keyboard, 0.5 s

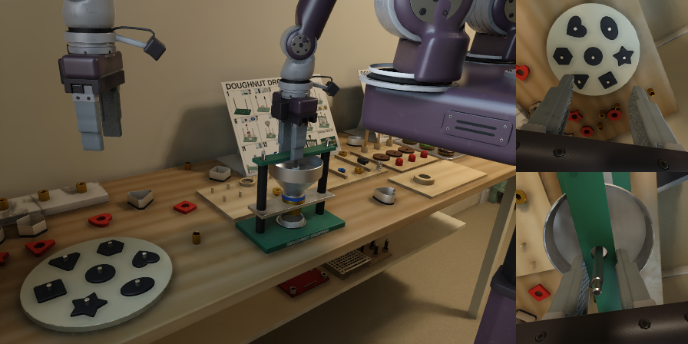R 81 284 809, 0 100 1, 55 0 -83, 32. L -233 190 586, 0 100 0, -6 0 -100, 60. Base. Camera 480, 1 38 92, 100 -3 0

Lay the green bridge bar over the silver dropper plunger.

R> z12
